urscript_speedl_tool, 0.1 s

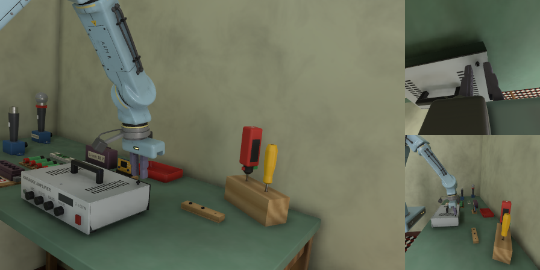R -137 245 780, 8 99 11, 81 0 -58, 19. Base. Camera 352, 2 18 98, 100 -10 0

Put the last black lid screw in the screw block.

speedl(in_tool([-0.014, 0.010, 0.039, 0.00, 0.00, 0.00]), a=5)
rq_move(188)
set_base([0.000, 0.000, 0.00])
